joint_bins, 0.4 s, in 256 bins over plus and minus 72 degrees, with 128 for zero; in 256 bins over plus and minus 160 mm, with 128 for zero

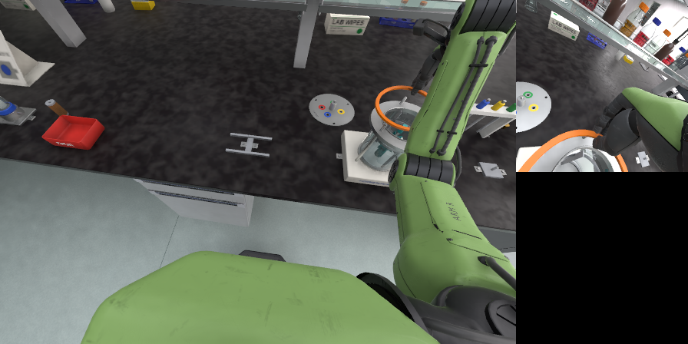R joints 54 22 86 -109 18, 630 -366 1075, -4 -3 -100, 84 -54 -2, 3, tips 15 35 125, 24 52 125, 6 54 125, -10 43 55. Torso joints 687. Base. Camera 115 8 1424, 48 6 -87, 13 -99 0

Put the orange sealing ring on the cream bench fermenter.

127 134 125 131 134 0 128 128 128 128 128 128 128 128 128 128 128 128 128 128 128 128
